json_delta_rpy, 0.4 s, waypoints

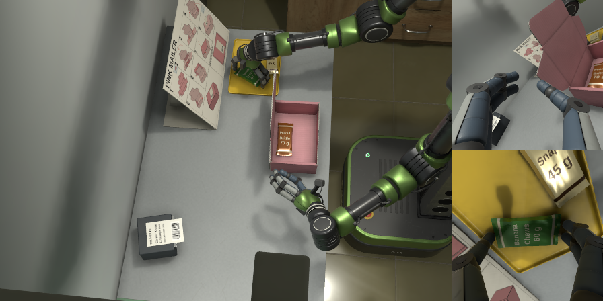R 657 -168 18, 0 0 -100, -89 46 0, 110, tips 0 -64 145, 12 64 146, -12 64 146. L 523 292 207, 75 -66 -2, -47 -52 -71, 29, tips 0 24 145, 12 -23 147, -12 -22 146. Base. Camera 518 962 1831, 10 -41 -91, -99 -10 -6

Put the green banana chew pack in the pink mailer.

{"right": {"position": {"x": -1.0, "y": -0.2, "z": -6.8}, "rotation": {"roll": 0.0, "pitch": 0.2, "yaw": 0.0}, "grip": 0.67, "thumb": {"thumb_x": 0.0, "thumb_y": 14.7, "thumb_z": 0.1}, "index": {"index_x": 0.0, "index_y": -15.3, "index_z": 1.0}, "middle": {"middle_x": 0.0, "middle_y": -15.7, "middle_z": 0.9}}, "left": {"position": {"x": 0.7, "y": -0.1, "z": -0.1}, "rotation": {"roll": 0.0, "pitch": 0.1, "yaw": 0.0}, "grip": 0.24, "thumb": {"thumb_x": 0.0, "thumb_y": 0.2, "thumb_z": -0.1}, "index": {"index_x": 0.0, "index_y": 0.4, "index_z": 0.1}, "middle": {"middle_x": 0.0, "middle_y": 0.1, "middle_z": -0.1}}}
